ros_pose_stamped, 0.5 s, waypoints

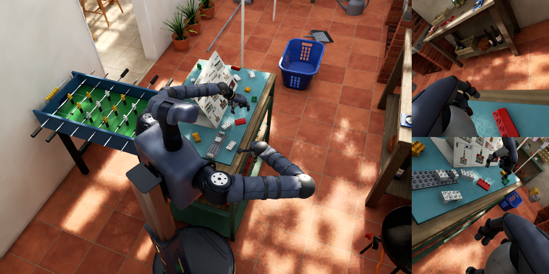R 474 -57 999, 1 1 -100, 65 76 1, 44, tips 15 17 124, 24 77 126, 6 76 125, -10 40 66, -21 39 59. L 677 232 988, 0 0 -100, -87 49 0, 49, tips 15 -5 122, 15 -94 126, 6 -44 75, -10 -40 66, -21 -39 59. Base. Camera -373 -751 2437, 40 51 -76, 73 -68 -7
right_pose: {position: {x: 0.4741, y: -0.0574, z: 0.9992}, orientation: {x: 0.346, y: 0.938, z: 0.006, w: 0.001}}
right_gripper: {position: 0.0442}
right_thumb: {thumb_x: 0.0148, thumb_y: 0.0171, thumb_z: 0.1244}
right_index: {index_x: 0.0237, index_y: 0.0766, index_z: 0.1258}
right_middle: {middle_x: 0.0061, middle_y: 0.0760, middle_z: 0.1255}
right_ring: {ring_x: -0.0097, ring_y: 0.0403, ring_z: 0.0657}
right_little: {little_x: -0.0215, little_y: 0.0389, little_z: 0.0595}
left_pose: {position: {x: 0.6768, y: 0.2324, z: 0.9879}, orientation: {x: 0.504, y: -0.864, z: 0.000, w: 0.001}}
left_gripper: {position: 0.0489}
left_thumb: {thumb_x: 0.0152, thumb_y: -0.0050, thumb_z: 0.1220}
left_index: {index_x: 0.0150, index_y: -0.0940, index_z: 0.1256}
left_middle: {middle_x: 0.0061, middle_y: -0.0437, middle_z: 0.0747}
left_ring: {ring_x: -0.0096, ring_y: -0.0402, ring_z: 0.0660}
left_little: {little_x: -0.0214, little_y: -0.0393, little_z: 0.0593}
base: {forward: 0.0000, left: 0.0000, turn_left: 0.000}

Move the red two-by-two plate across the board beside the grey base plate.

right_pose: {position: {x: 0.4737, y: -0.0575, z: 0.9991}, orientation: {x: 0.346, y: 0.938, z: 0.006, w: 0.001}}
right_gripper: {position: 0.0444}
right_thumb: {thumb_x: 0.0148, thumb_y: 0.0172, thumb_z: 0.1244}
right_index: {index_x: 0.0237, index_y: 0.0767, index_z: 0.1258}
right_middle: {middle_x: 0.0061, middle_y: 0.0758, middle_z: 0.1255}
right_ring: {ring_x: -0.0098, ring_y: 0.0404, ring_z: 0.0658}
right_little: {little_x: -0.0213, little_y: 0.0389, little_z: 0.0595}
left_pose: {position: {x: 0.6118, y: 0.2878, z: 1.1288}, orientation: {x: 0.730, y: -0.684, z: -0.003, w: 0.002}}
left_gripper: {position: 0.0279}
left_thumb: {thumb_x: 0.0165, thumb_y: -0.0183, thumb_z: 0.1069}
left_index: {index_x: 0.0160, index_y: -0.0772, index_z: 0.1082}
left_middle: {middle_x: 0.0064, middle_y: -0.0440, middle_z: 0.0749}
left_ring: {ring_x: -0.0096, ring_y: -0.0403, ring_z: 0.0656}
left_little: {little_x: -0.0213, little_y: -0.0393, little_z: 0.0590}
base: {forward: 0.0001, left: 0.0000, turn_left: 0.000}
